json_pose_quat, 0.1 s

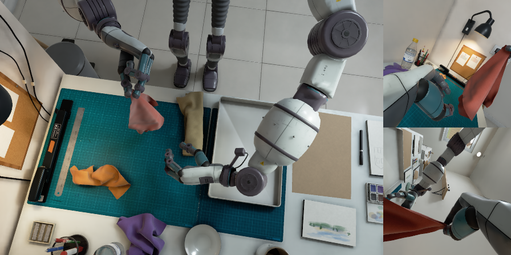R 647 -108 370, 98 9 -16, -3 94 34, 0, tips 19 50 153, 25 68 155, 9 56 78. L 739 14 146, -63 -62 -47, -66 74 -8, 28, tips 21 -34 153, 30 -82 155, 6 -82 154. Base. Camera 924 78 1038, -29 -3 -96, -14 99 1
{"right": {"position": [0.647, -0.108, 0.370], "rotation": [0.633, 0.098, 0.755, 0.140], "gripper": 0.000, "thumb": [0.019, 0.050, 0.153], "index": [0.025, 0.068, 0.155], "middle": [0.009, 0.056, 0.078]}, "left": {"position": [0.739, 0.014, 0.146], "rotation": [0.467, 0.287, -0.809, 0.215], "gripper": 0.028, "thumb": [0.021, -0.034, 0.153], "index": [0.030, -0.082, 0.155], "middle": [0.006, -0.082, 0.154]}, "base": [0.000, 0.000, 0.000]}

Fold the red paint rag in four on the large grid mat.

{"right": {"rotation": [0.632, 0.098, 0.756, 0.139], "thumb": [0.022, 0.063, 0.149], "index": [0.027, 0.055, 0.151]}, "left": {"middle": [0.006, -0.083, 0.154]}}
